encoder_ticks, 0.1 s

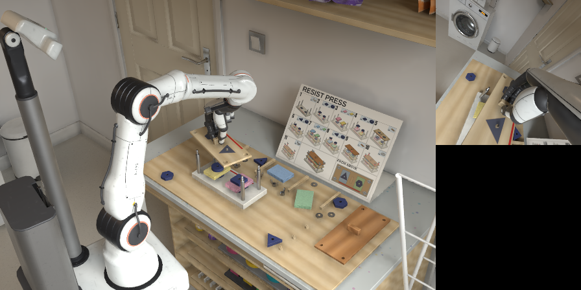R joints -12 11 102 22 71 -111, 547 241 189, 2 1 -100, 10 99 1, 8, tips 22 52 176, 34 81 178, 9 81 178, -14 60 80, -31 59 73. Torso joints 495. Base. Camera -289 -1033 1185, 45 69 -56, 82 -58 -5
1913,2174,3210,2299,2855,781,8,22,52,176,34,81,178,9,81,178,-14,60,80,-31,59,73,495,0,0,2048

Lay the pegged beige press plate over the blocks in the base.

1952,2201,3179,2241,2967,650,0,25,84,163,31,67,172,8,66,170,-14,60,79,-30,59,73,495,0,0,2048
